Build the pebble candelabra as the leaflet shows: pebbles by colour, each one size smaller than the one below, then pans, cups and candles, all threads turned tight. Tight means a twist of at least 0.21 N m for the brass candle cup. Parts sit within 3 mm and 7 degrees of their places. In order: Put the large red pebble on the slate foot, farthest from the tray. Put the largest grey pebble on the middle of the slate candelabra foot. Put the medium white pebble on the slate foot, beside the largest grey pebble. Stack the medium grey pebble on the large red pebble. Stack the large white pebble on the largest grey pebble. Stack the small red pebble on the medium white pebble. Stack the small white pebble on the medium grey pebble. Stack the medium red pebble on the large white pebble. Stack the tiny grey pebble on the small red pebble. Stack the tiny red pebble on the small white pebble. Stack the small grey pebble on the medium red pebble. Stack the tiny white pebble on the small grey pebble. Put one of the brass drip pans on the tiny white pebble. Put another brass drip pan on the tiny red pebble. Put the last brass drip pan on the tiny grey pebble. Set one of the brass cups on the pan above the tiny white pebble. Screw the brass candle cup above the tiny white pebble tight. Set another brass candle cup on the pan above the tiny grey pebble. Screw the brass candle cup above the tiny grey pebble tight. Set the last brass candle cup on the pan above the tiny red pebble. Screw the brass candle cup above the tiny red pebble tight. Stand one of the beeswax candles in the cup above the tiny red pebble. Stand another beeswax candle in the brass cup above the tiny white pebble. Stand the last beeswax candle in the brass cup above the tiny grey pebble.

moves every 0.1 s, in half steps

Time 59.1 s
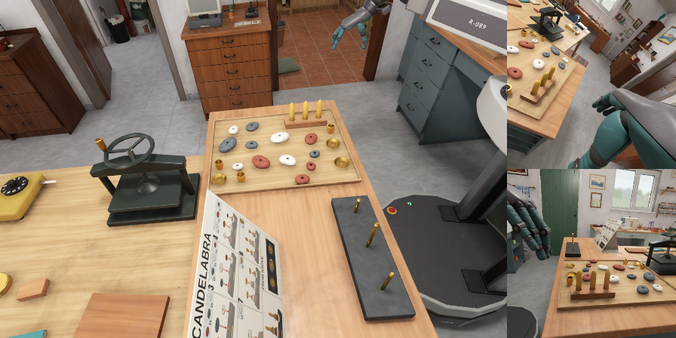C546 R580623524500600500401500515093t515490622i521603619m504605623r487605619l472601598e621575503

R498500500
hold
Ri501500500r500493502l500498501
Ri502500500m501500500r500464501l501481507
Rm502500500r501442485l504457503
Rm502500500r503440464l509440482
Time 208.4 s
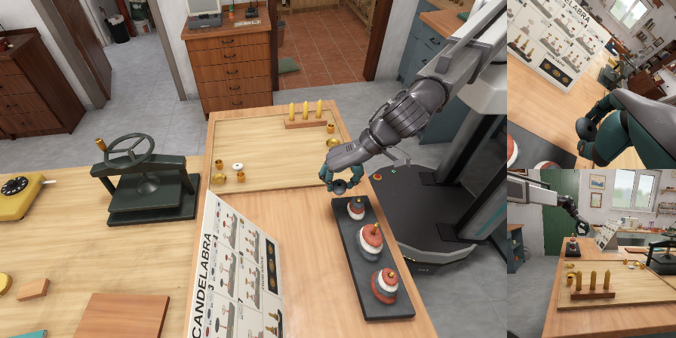C546 R540641362500600501400500503034t515519622i524568623m507568623r492528565l483531557e585590382

R558490415498464500500
R556490416498464498500
R552490422498468498500
R539492440498474500500
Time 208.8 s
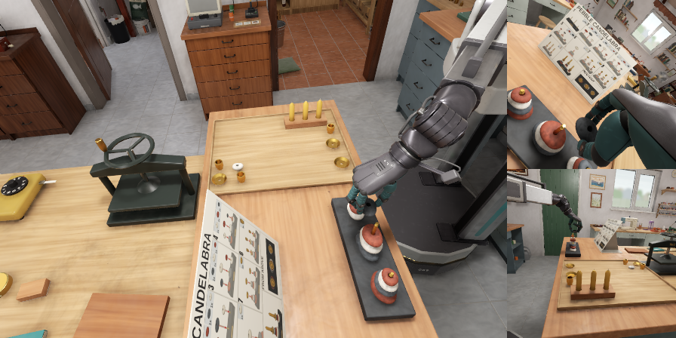C546 R552639343500600501403500477034t515519622i524568623m507568623r492528565l483531557e594588373

R526496459498482500500
R511502480498490498500
R502506494
hold
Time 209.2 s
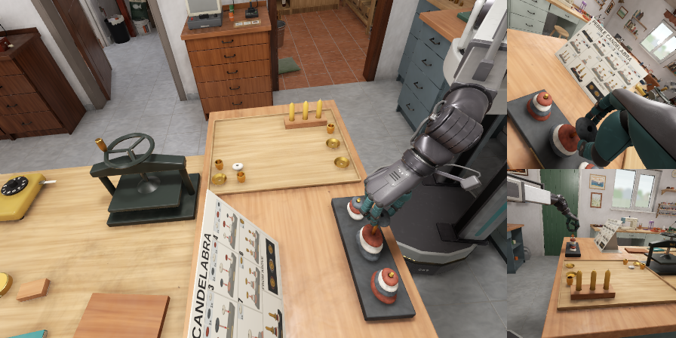C546 R556640337500600500405500469034t515519622i524568623m507568623r492528565l483531557e596588370

R498502502
hold
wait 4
R498498504
hold
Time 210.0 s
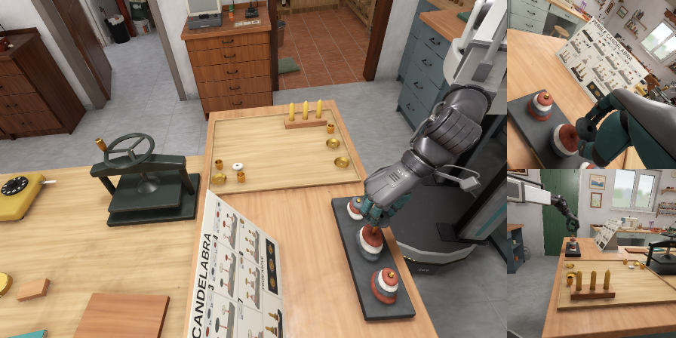C546 R556640338500600500405500469034t515519622i524568623m507568623r492528565l483531557e596589370

hold
hold
R496504500
R494508498
R494510500
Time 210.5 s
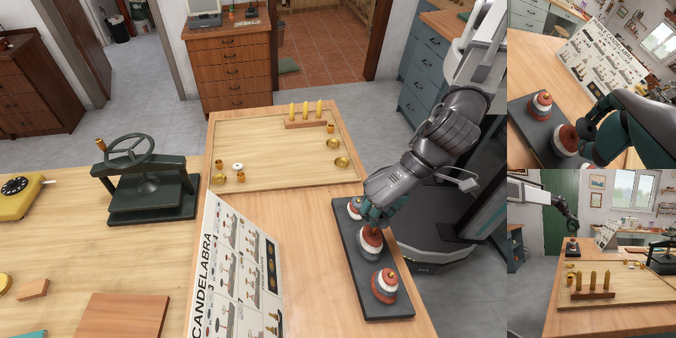C546 R555641337500600500405500469034t515519622i524568623m507568623r492528565l483531557e595589369

R496508502
R496508504
R496506504
R496506502
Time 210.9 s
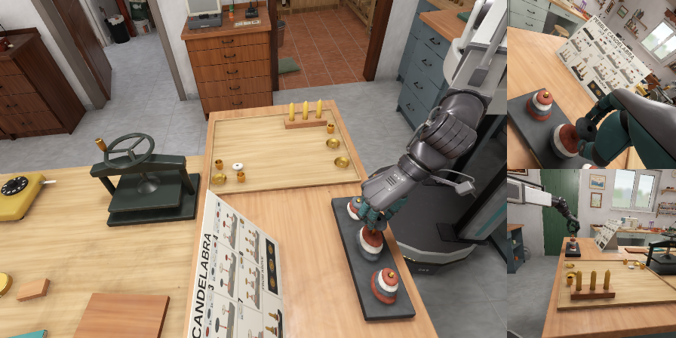C546 R555643337500600500405500469034t515519622i524568623m507568623r492528565l483531557e595591369

R498504502
hold
hold
hold
R498502502
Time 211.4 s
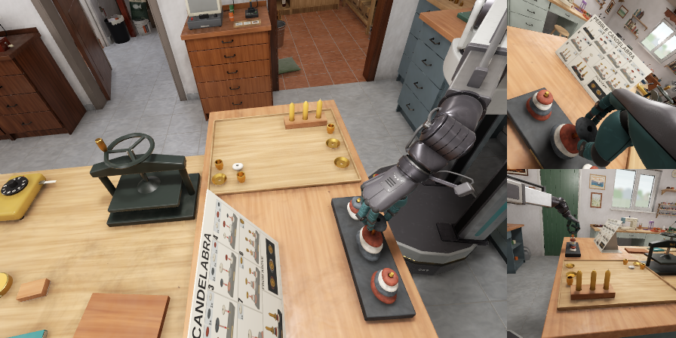C546 R554644337500600500405500469034t515519622i524568623m507568623r492528565l483531557e595592369

R498506502
hold
hold
hold
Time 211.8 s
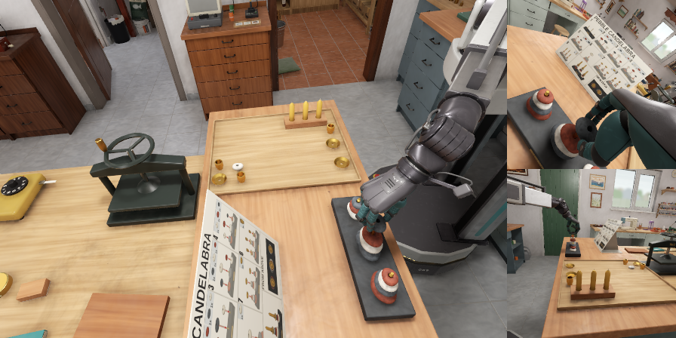C546 R554645337500600500405500469034t515519622i524568623m507568623r492528565l483531557e595592369

R498516502t503526493m499486495r500501498
R498532502
R498536504
R500532504
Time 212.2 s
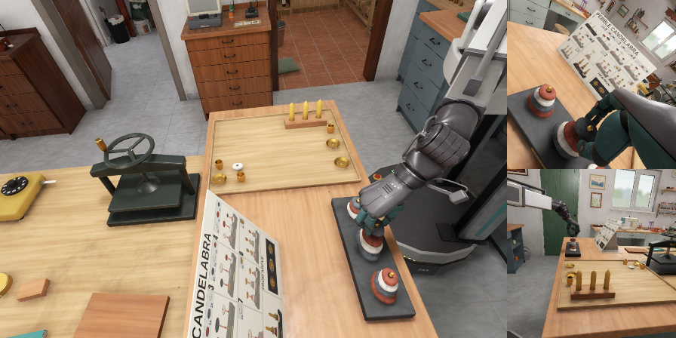C546 R554650337500600500405500469034t515519622i524568623m506567623r492528564l483531557e595597369

R500526502
R498516502
R498506502
hold
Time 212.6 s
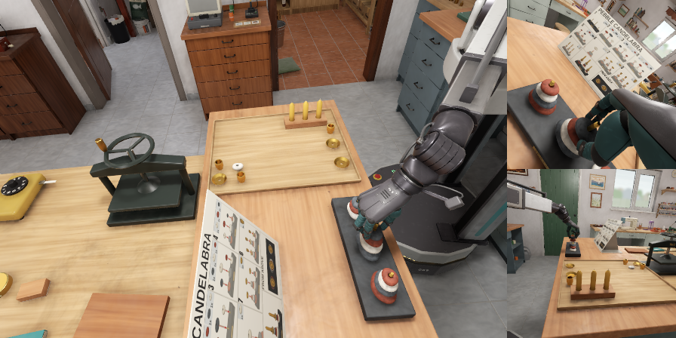C546 R554654337500600500405500469034t516519622i524568623m506567623r492529564l483531557e595600369

hold
Rt501520495i499489498m500490496
Rt500507499i500496500m500497499
R498496504t500499500i500501500m500501500r500500501
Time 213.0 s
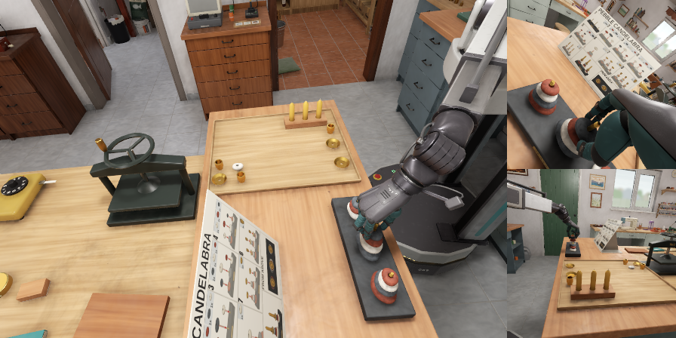C546 R554654337500600500405500469035t515518622i524568623m506567623r492529564l483531557e595600369

R498492504r500500501
R500474502i499501500r500500499
R500452502t500499500m500501500r500500499
R498426506t500498500i500504500m500503500r499500500
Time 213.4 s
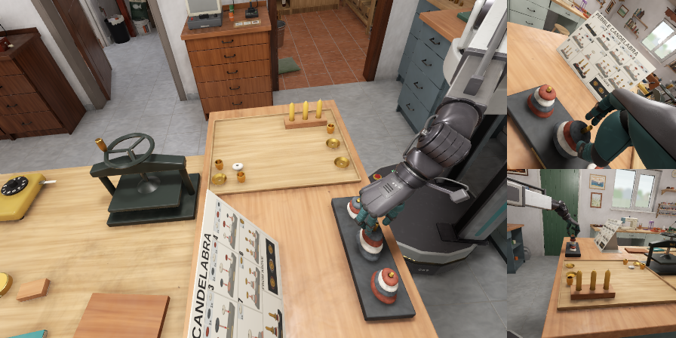C546 R555647337500600500405500469038t516517622i523570624m506569623r492528565l483531557e595596369

R491416514500504500500t500496500i500508499m500509500r500500504l499501504
R474440541500514500500t500494499i500511499m500511499r499502509l499500508
R455478568500524500500t500495500m500510500l500501510
R446506584500530500500t499498500r499502508l500501507
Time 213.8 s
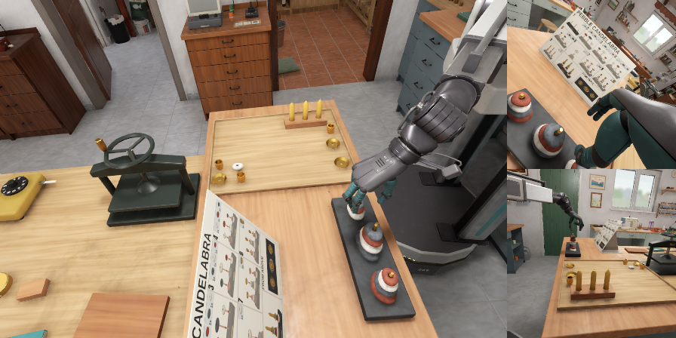C546 R548637347500600500402500481055t516511622i523581623m506581623r491530574l482532565e592586374

R444518590500530500500t499501500m500502500r500501503l500501503
R444524590500530500500t500502500r500501503l500501502
R444526590500532500500l500500502
R444526588502532500500t500501500l500500503
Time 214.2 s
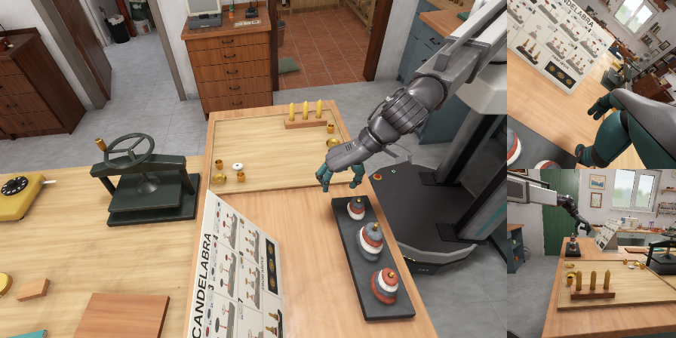C546 R537642366500600499400500504054t515512622i523582623m506582623r491531578l482532568e583590385

R444526588502530500500l500500503
R444526588502530500500
R444526590500532500500
R444524590500532502500
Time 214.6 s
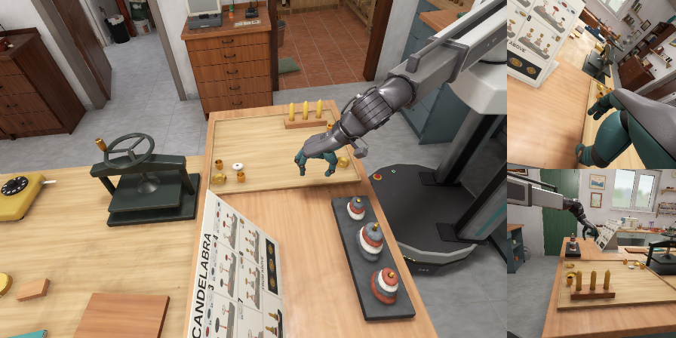C546 R525647384500600499404501526054t515513622i523582623m506582623r491532578l482532570e573594395

R446524588502530502500
R446524588502530500500
R444526590500532500500
R444524588500532500500
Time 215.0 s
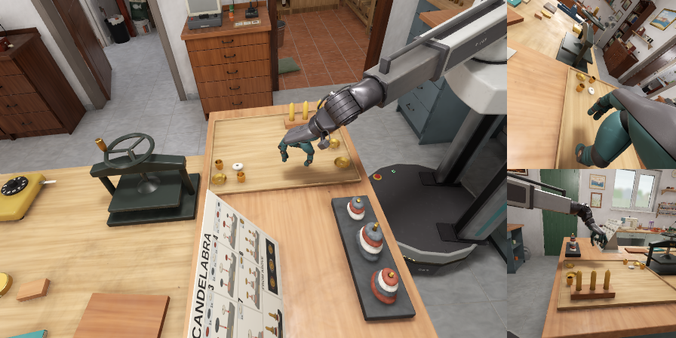C546 R513653403500600499412501548054t515513622i523582623m506582623r491532578l482532570e562599405

R444524588502530500500
R444524590502530500500
R446526588502530500500
R446524588500530502500
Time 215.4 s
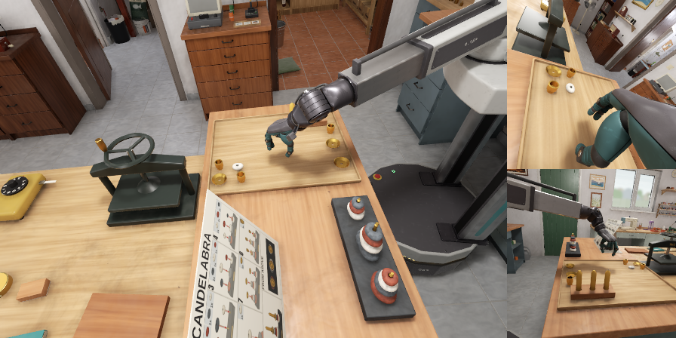C546 R502658421500600500425501566054t515513622i523582623m506582623r491532578l482532570e549604415

R444524588500530502500
R444524588502532500500
R446524586502532500500
R448524584500530500500
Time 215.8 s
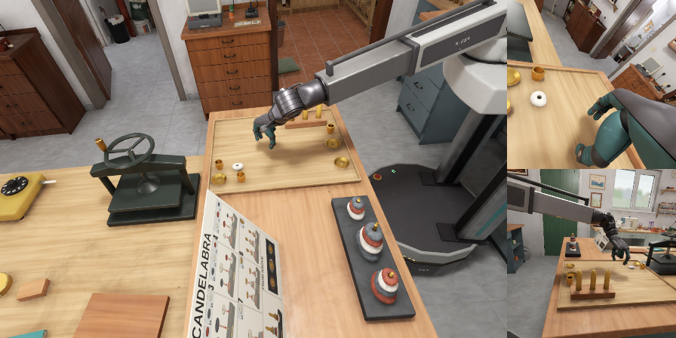C546 R491663437500600500440500580054t515513622i523582623m506582623r491532578l482532570e534608426

R450522580500526500500
R461518564502522500500
R474512545502516500500
R487504523
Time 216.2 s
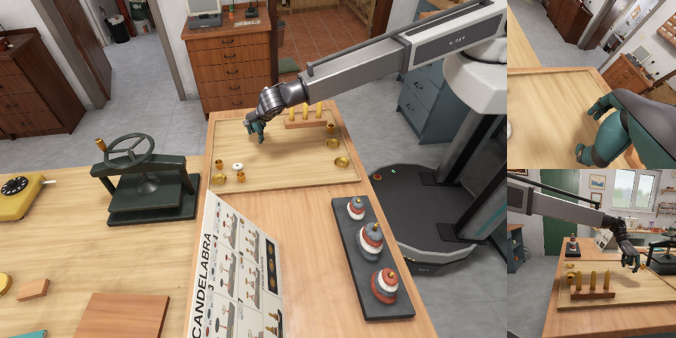C546 R483667451500600500454500589054t515513622i523582623m506582623r491532578l482532570e523612435

hold
hold
R500500500
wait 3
R500500500
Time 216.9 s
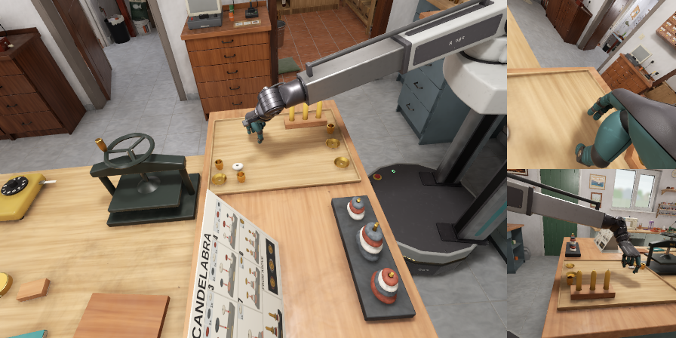C546 R482667452500600500454500589054t515513622i523582623m506582623r491532578l482532570e522612435

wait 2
R500500502
hold
B501504500
B503516500
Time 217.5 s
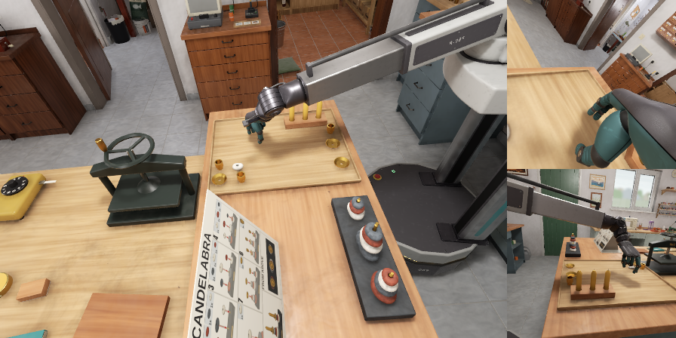C546 R482667451500600500454500589054t515513622i523582623m506582623r491532578l482532570e522612434

B506531500
B509543500
B510547500
B509543499
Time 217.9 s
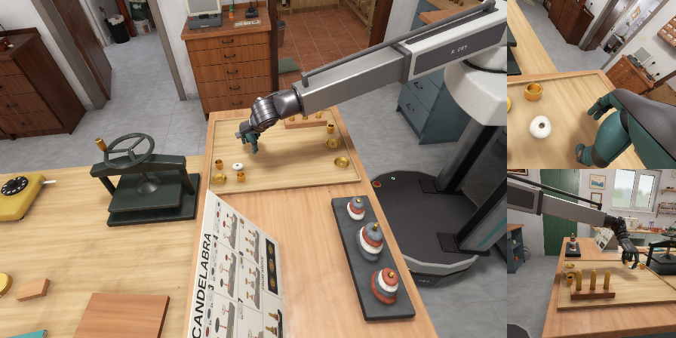C546 R476667435500600500454500589054t515513622i523582623m506582623r491532578l482532570e516612419

B507532499
B503518500
hold
hold
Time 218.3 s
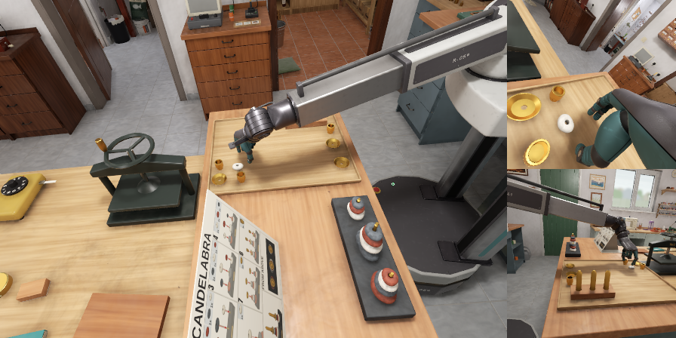C546 R473667427500600500454500589054t515513622i523582623m506582623r491532578l482532570e513612411

hold
hold
hold
hold
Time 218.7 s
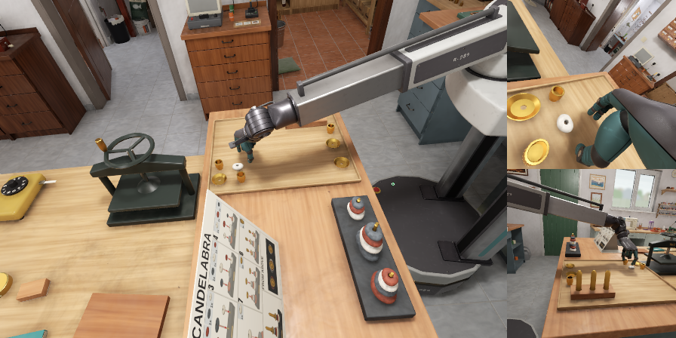C546 R473667427500600500454500589054t515513622i523582623m506582623r491532578l482532570e513612410

hold
R476514491500504500500t500503500i500496500m500497500
R455530480500506500500t500505500i500495500m500495500
R457544480m500496500
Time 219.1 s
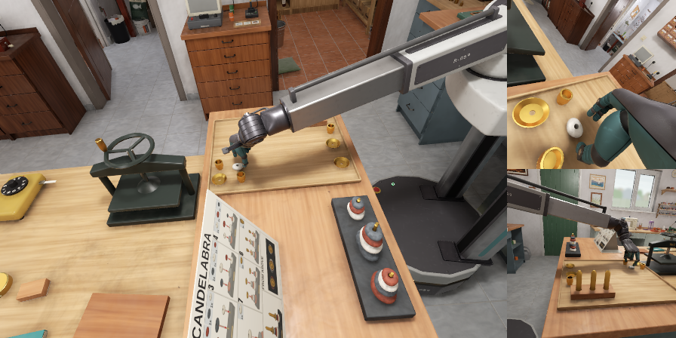C546 R467671424500600501457500590047t515516622i523578623m506578623r491532578l482532570e508615408

R474548489498502500500t500502500m500499500
R488538497498502502500t501510498i500495500m500496499r500499497l501500498
R496522502t500499500i501500500m500499500r500500499l500500501
R502510502t500499500i500499500m500498500l500500501
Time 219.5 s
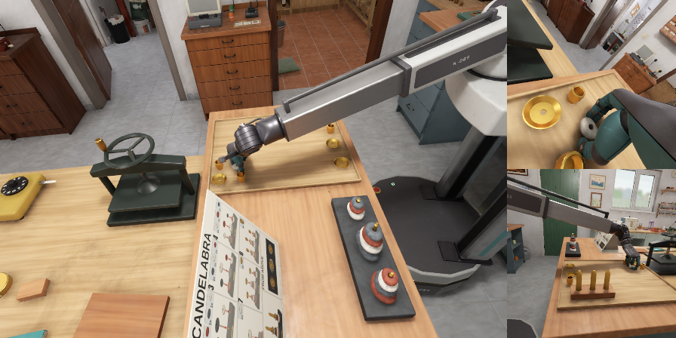C546 R465678423500600500457500590039t516522621i524575623m506575622r491531578l482532570e504622407

Rt499496501i500502500m500502501
Rt499496501
Rt499495501
R500506502m500503500
Rt498495501
Rt498495501
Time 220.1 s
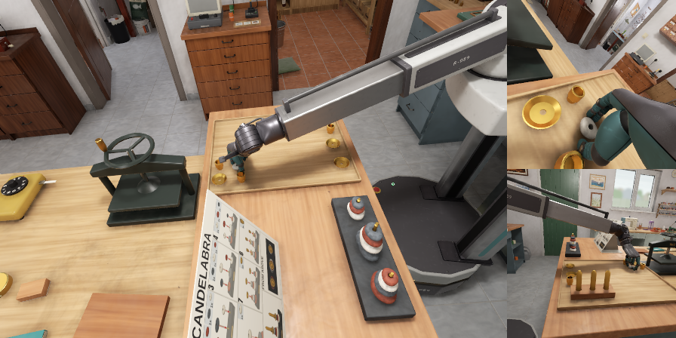C546 R465678423500600500457500591042t516520622i524577623m506578623r491532578l482532570e504622407

Rt498494501m500502501
hold
R502502502t498494501
R502500504t498494501
hold
Rt499497500
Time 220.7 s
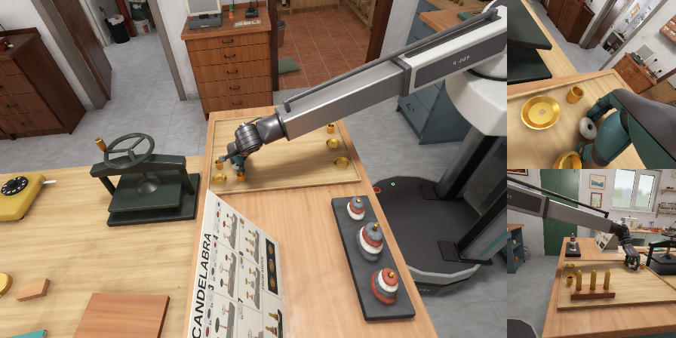C546 R465678424500600500457500591047t514516623i524577623m506578623r491532578l482532570e504622407

Rm500499500
Rt500499500
Rt500501499m500498499
Rt501507499i500497500m500496499r500499498l501500499
Rt501513498i500494500m500493499r500499496l501500497
Rt502521496i499491499m500491498l502499496
